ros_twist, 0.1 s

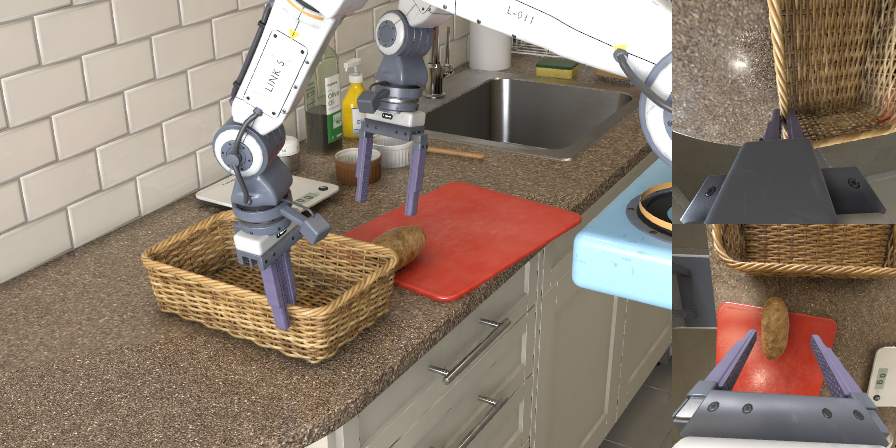R 813 -148 111, 2 20 -98, 100 -7 1, 80. L 772 149 72, 0 -16 -99, 0 -99 16, 8. Camera 114 923 641, 54 -73 -40, -81 -58 -4

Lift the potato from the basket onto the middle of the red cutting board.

right_twist: {linear: {x: -0.026, y: 0.000, z: -0.140}, angular: {x: 0.00, y: 0.00, z: 0.00}}
right_gripper: {position: 0.080}
left_twist: {linear: {x: 0.000, y: 0.000, z: 0.000}, angular: {x: 0.00, y: 0.00, z: 0.00}}
left_gripper: {position: 0.006}
